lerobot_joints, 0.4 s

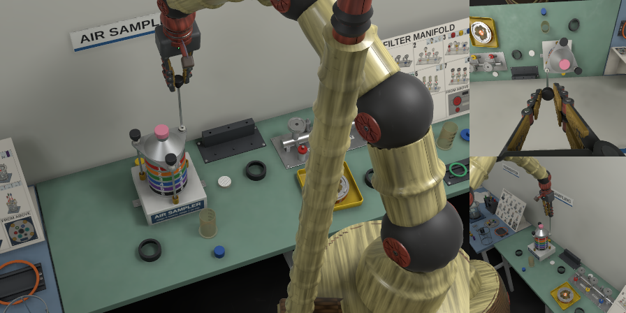R joints -38 30 22 78 -5 40 22, 601 433 409, 17 7 -98, -33 94 0, 26. Torso joints 464. Base. Camera -508 321 1500, 62 -1 -78, -2 -100 1
{"j1.pos": -38.4, "j2.pos": 29.8, "j3.pos": 21.6, "j4.pos": 78.0, "j5.pos": -5.0, "j6.pos": 40.1, "j7.pos": 22.4, "grip.pos": 20, "t1.pos": 463.9, "forward.pos": 0.0, "left.pos": 0.0, "turn_left.pos": 0.0}

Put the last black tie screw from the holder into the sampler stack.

{"j1.pos": -38.3, "j2.pos": 30.5, "j3.pos": 22.1, "j4.pos": 78.0, "j5.pos": -5.1, "j6.pos": 38.7, "j7.pos": 22.5, "grip.pos": 12, "t1.pos": 464.0, "forward.pos": 0.0, "left.pos": 0.0, "turn_left.pos": 0.0}
